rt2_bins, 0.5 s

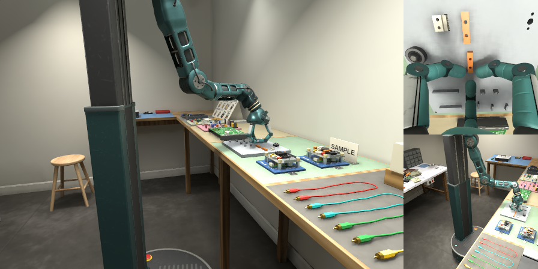R 465 160 16, 0 0 -100, -93 37 0, 18, tips 0 -18 137, 15 9 136, -15 9 136. Base. Camera 154 -867 277, 5 98 -20, 100 -6 -2

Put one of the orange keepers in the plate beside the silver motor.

0 128 128 119 128 128 128 223 128 128 128 128 128 128 128 128 128 128 128 128
